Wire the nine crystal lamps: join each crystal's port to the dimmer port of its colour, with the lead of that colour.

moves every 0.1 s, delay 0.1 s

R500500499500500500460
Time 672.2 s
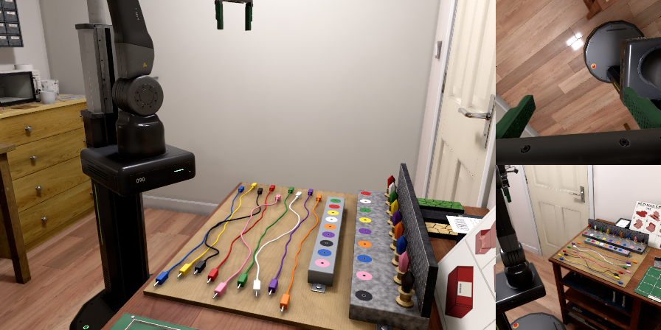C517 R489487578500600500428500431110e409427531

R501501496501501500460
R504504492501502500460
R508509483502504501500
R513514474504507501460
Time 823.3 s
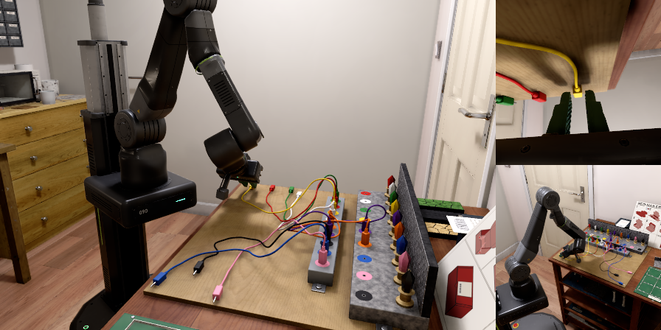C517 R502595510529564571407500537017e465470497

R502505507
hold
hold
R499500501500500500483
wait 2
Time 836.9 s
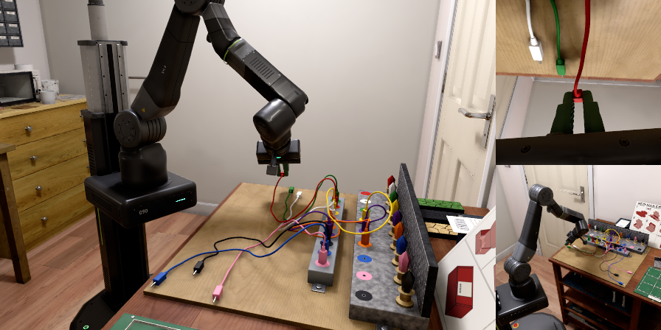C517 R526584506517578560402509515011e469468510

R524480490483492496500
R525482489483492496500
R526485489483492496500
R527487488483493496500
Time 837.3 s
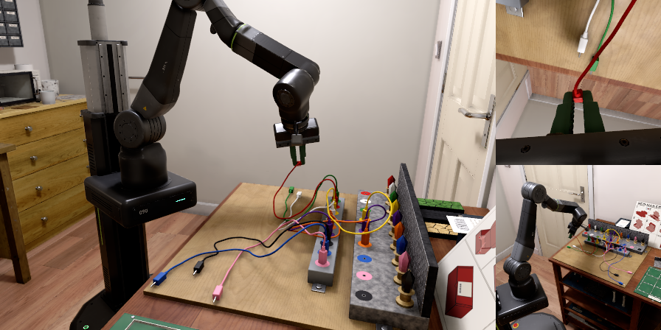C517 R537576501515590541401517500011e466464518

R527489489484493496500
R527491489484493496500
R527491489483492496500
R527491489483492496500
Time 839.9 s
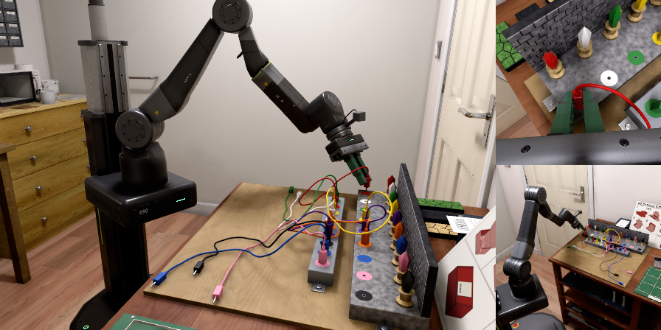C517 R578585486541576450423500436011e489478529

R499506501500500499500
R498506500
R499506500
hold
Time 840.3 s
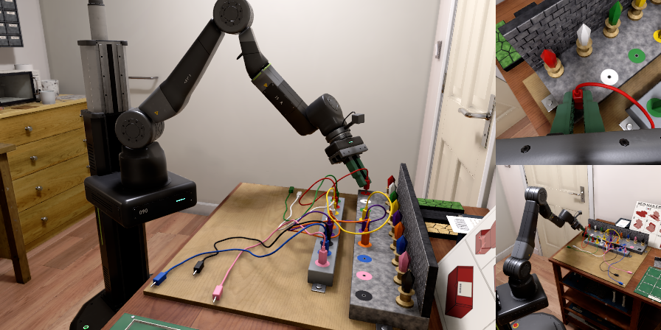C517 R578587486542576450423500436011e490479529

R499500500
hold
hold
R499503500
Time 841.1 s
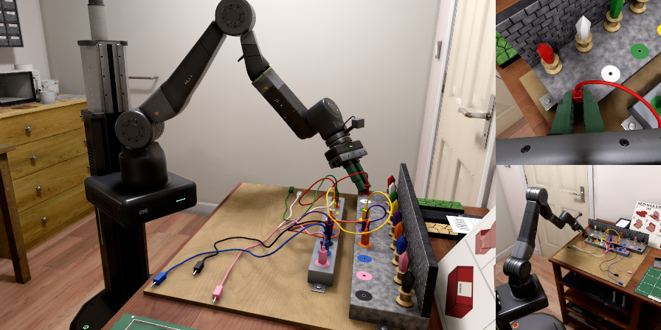C517 R578590486541576450423500436011e491480528

R499510500
R499511500502500502500
R499510500
R499505500501500501500
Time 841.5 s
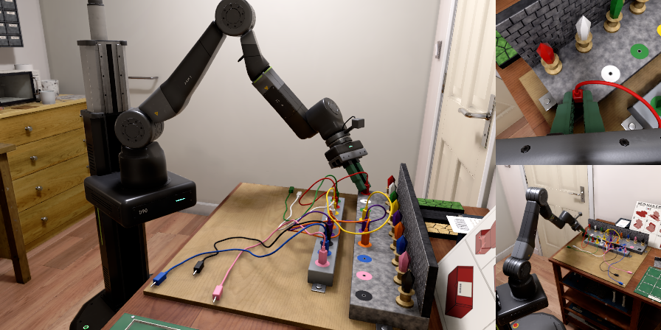C517 R578590486541576450423500436011e492481529

R499500500500500500500
R499499500
hold
hold
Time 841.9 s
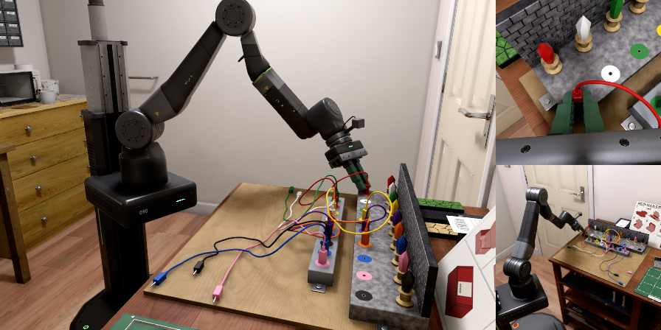C517 R578590486541576450423500437011e491480529

R499499500500500499510
R499499500500500499506
hold
hold
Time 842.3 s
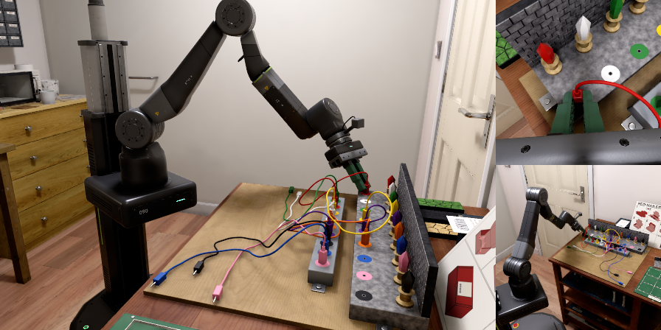C517 R578590486541576450423500437011e491480529

hold
hold
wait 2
R498493501
R497487502501500500500
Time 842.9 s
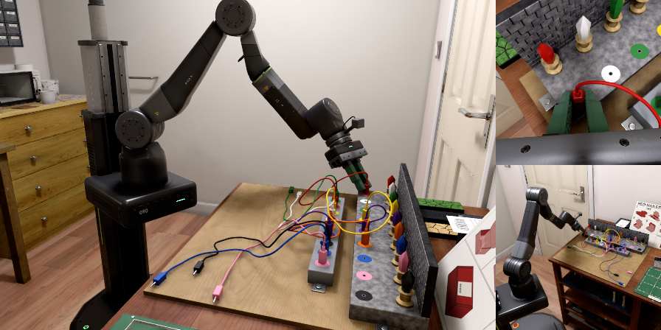C517 R578590486541576450423500437017e491480529

R496480503504502501500
R495475504508504502500
R494474505513506503500
R493475505516507504500
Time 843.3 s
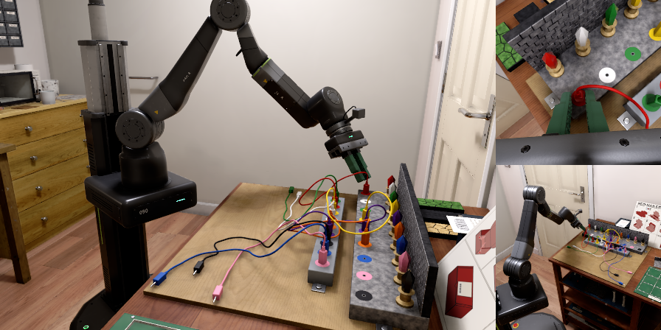C517 R577582487539579453421503439017e487476531

R491477505517507504500
R487477505517508504500
R483480505517508504500
R480484505516508504500
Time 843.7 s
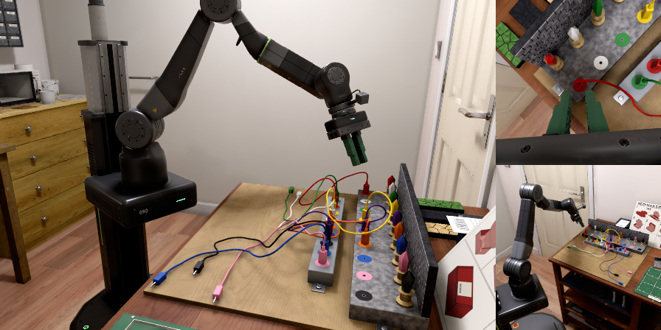C517 R573572489530591471414512450017e480471530

R477489505516508504500
R475493504517508504500
R474498502517507503500
R474501501517507503500
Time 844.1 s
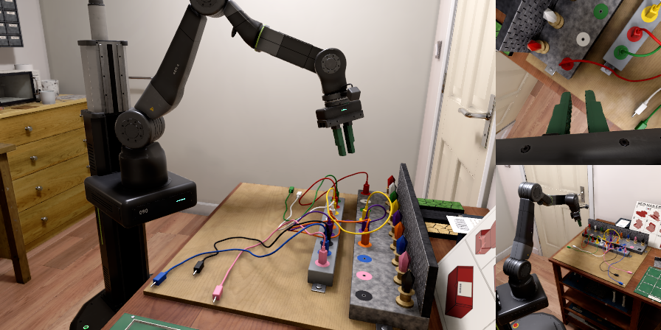C517 R564567491523597491408518464017e474467527

R473504501517508504500
R474505501516508504500
R474505501516508504500
R474506501517507504500
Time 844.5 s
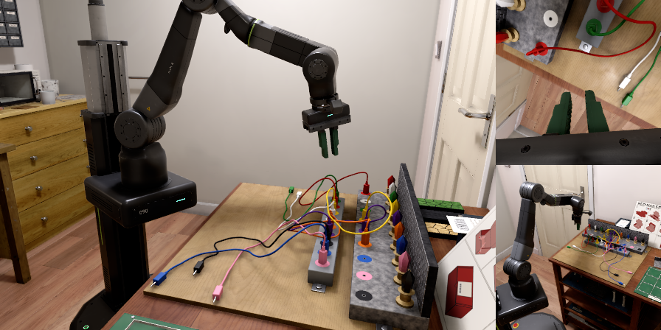C517 R553568492518597514404521480017e470466522

R475507502517507504500
R476509502516508504500
R476511503516508504500
R477513504517507504500
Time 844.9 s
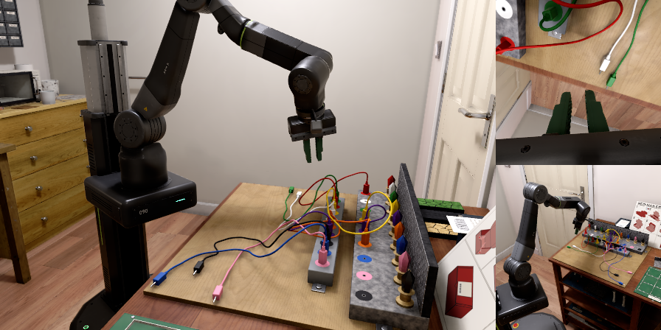C517 R543572492516592535402518496017e469466515

R480515504517507504500
R482518504516507504500
R485519506516508503500
R487520507516508503500
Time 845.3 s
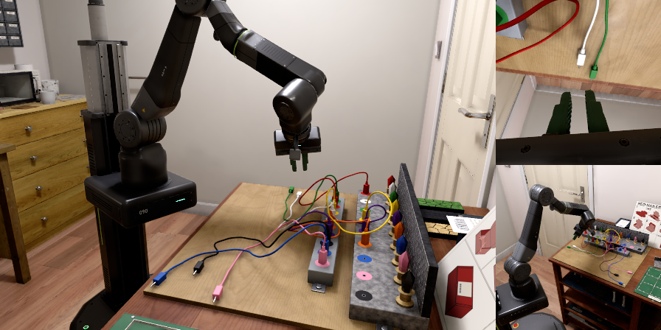C517 R534579494516582556401511511017e470469507

R490520506516507503500
R492519505514506503500
R495515504509504502500
R497510504505502501500
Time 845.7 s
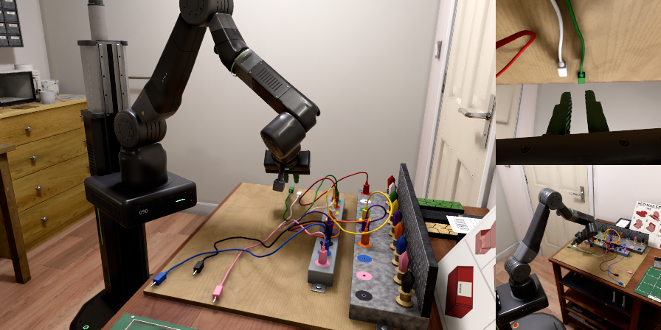C517 R530588497520567571403503524017e475476498

R498505502502501501500
hold
hold
R500501503
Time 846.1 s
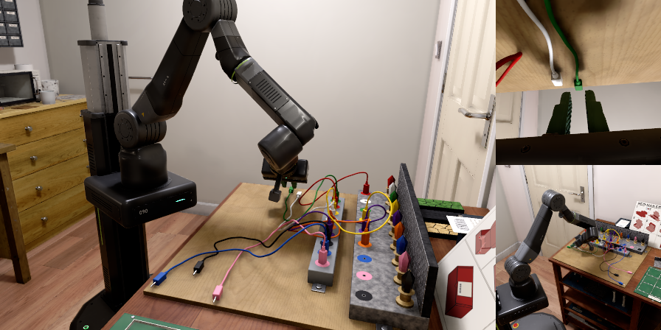C517 R529591497520564574403500526017e477479496

R500503506
R501506510
R502509513
R503511515
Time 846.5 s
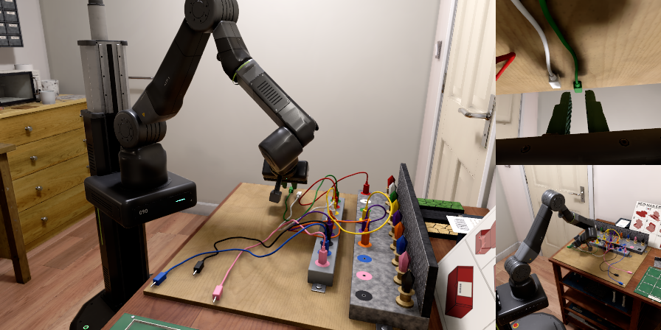C517 R530593500520564574403500526017e478479497

R503510515
R502507511
R501504507
hold
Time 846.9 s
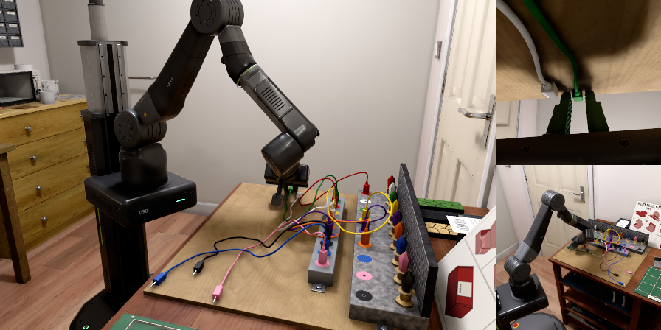C517 R531597506520564574403500526017e481481498

hold
R499499500500500500483
hold
hold
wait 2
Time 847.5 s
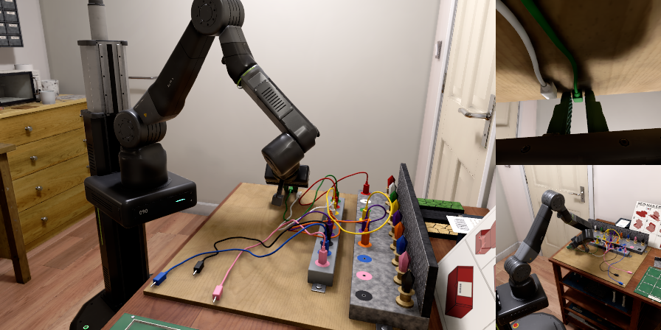C517 R531597506520564574403500526011e481481499

hold
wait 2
R501494498
R503487495498499499500
R505479491492497499500
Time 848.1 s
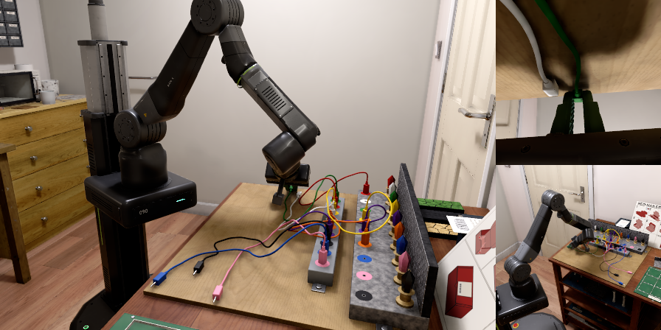C517 R532596506520565574403500526011e481480499

R507473488487496499500
R508469484484495498500
R509468480482494498500
R508470476482494498500
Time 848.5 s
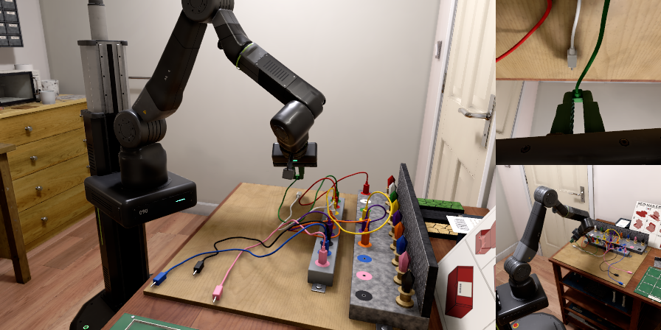C517 R535584499517578561402507518011e475473505

R506474474482494498500
R504477472482494498500
R504479470481493499500
R504482469481493499500
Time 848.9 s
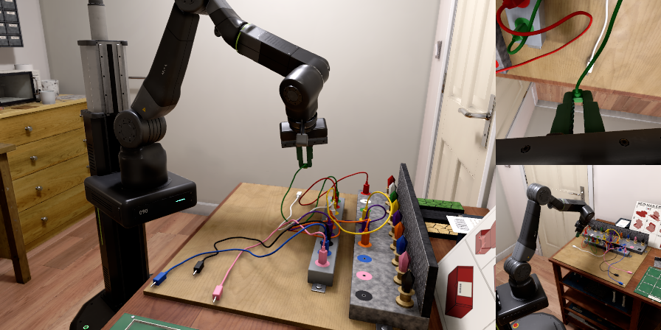C517 R538573487514591539401513506011e469467511

R504485469482494498500
R506486469482494498500
R510487470482494498500
R517490473481494498500
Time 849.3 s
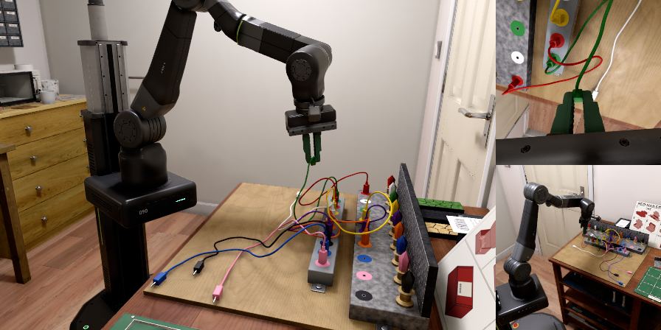C517 R541566473514598514401515493011e467465514

R522493476481494498500
R527496481482494498500
R530497485482494498500
R531499489481494498500
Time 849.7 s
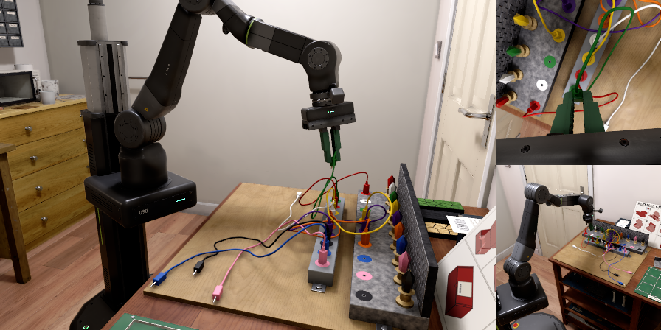C517 R552564463516598488403513480011e471467516

R532501490481494498500
R531506490482494498500
R528511491482494498500
R518521495481494497500
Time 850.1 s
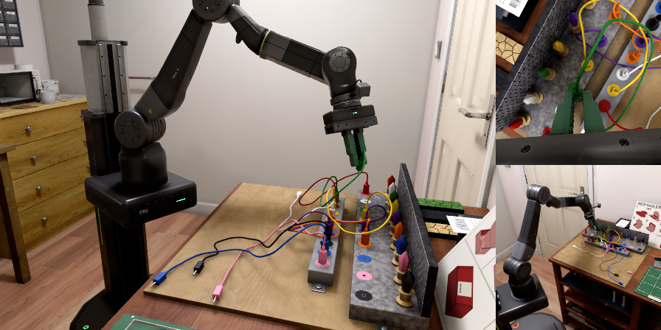C517 R566565459520591464406508468011e479472518

R508530499482494497500
R502534503484494498500
R499533504487495499500
R499526503493497499500
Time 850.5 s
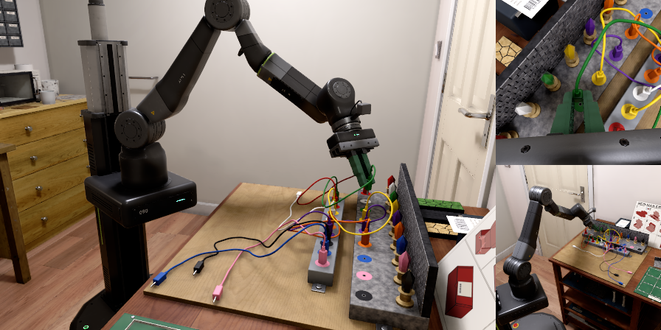C517 R570578458526578444409501459011e486477520

R498517501
R498508499
hold
hold
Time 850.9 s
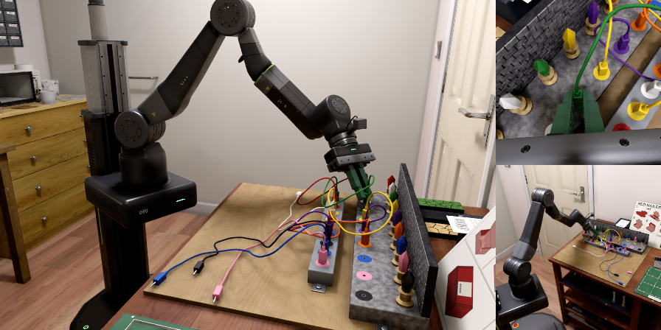C517 R570585459528576441410500457011e490481519

hold
R498500500
R498501500
R498502500
R499503500
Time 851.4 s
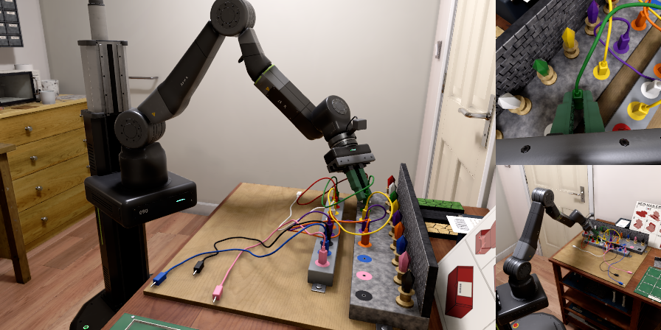C517 R570585459528576441410500457011e490481518

R499506500
R499507500
hold
hold
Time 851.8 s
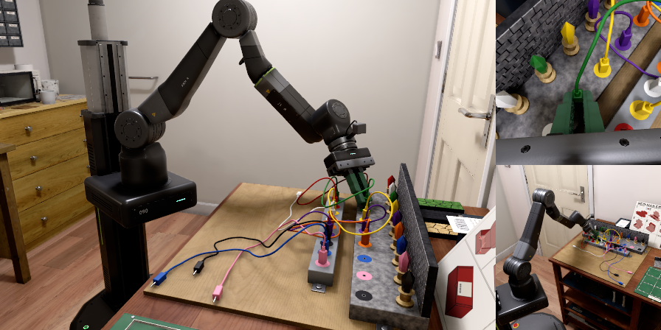C517 R570588459528576441410500457011e491482518

R498500500
hold
R498501500
R498504500
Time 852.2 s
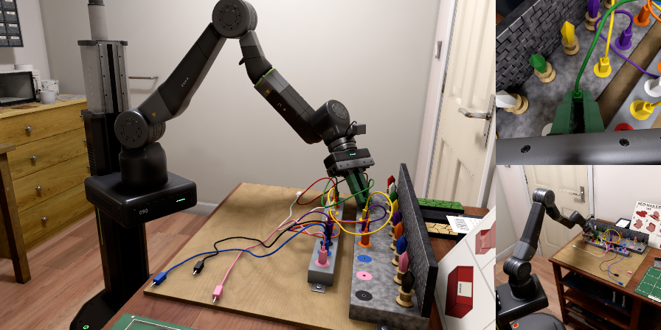C517 R570588459528576441410500457011e491482518

R498507500
R498508500501499501500
R498508500502500501500
R498509501502500501500
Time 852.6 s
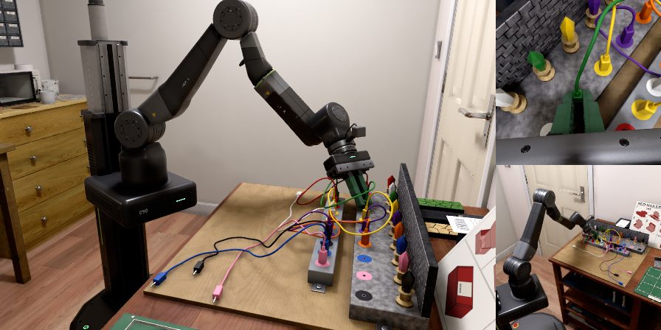C517 R570590459528576441410500457011e492483517

R498511501
hold
R498510500
R498505500502500501500
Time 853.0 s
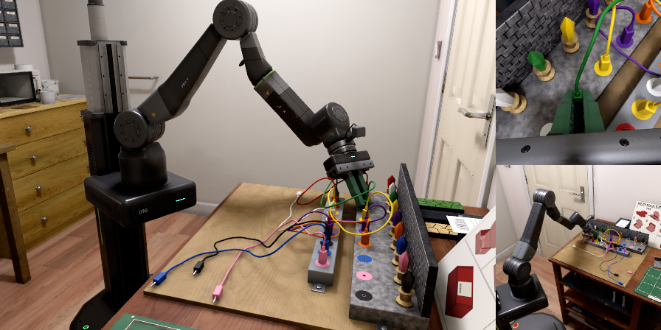C517 R570590459528576441410500457011e492483517

R498500500501500500500
R498499500500500500500
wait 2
R498499500500500500510
R498499500500500500506
hold
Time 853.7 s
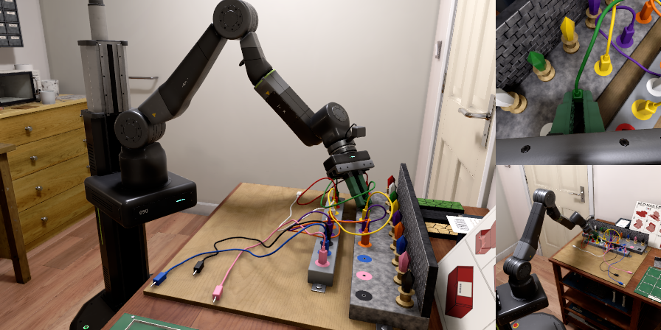C517 R570590459528576441410500457011e492483517

hold
hold
hold
hold
hold
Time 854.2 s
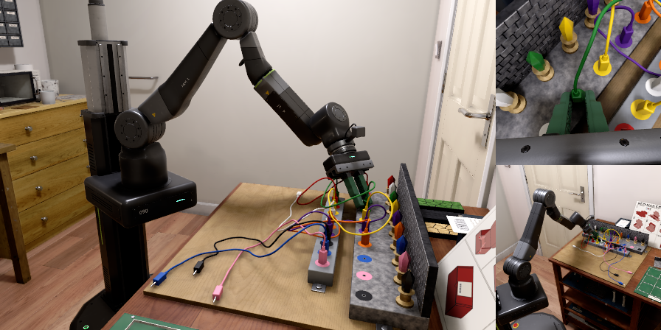C517 R569590459528576441410500457017e491483517

R499493502
R498486503501501500500
R496478504505502500500
R495475504510504501500
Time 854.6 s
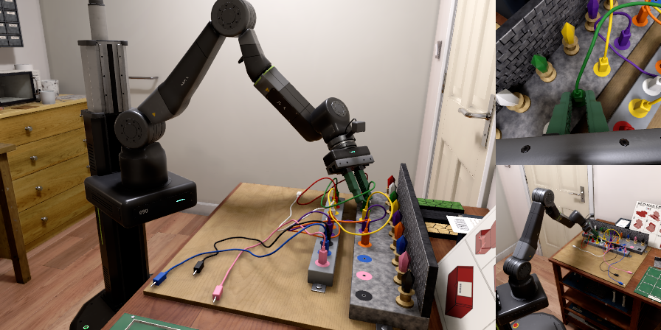C517 R569586460527577442409500458017e490481518

R496474506514505501500
R495475507517506501500
R492476508518507501500
R489478510518507501500
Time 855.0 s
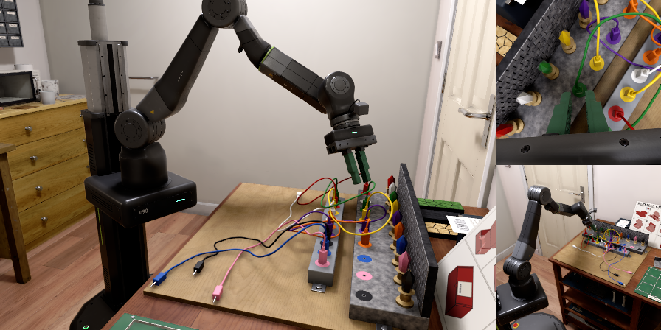C517 R567575462523588458406508466017e484476520

R485482511518507501500
R482485512519507501500
R479490513519507501500
R478494513518506501500
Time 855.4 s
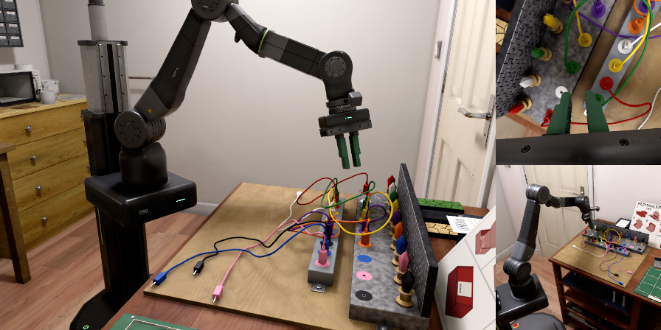C517 R561568467518597482403514479017e478471519

R477500513518506502500
R476503512518507502500
R476505511518507501500
R477507511519507501500
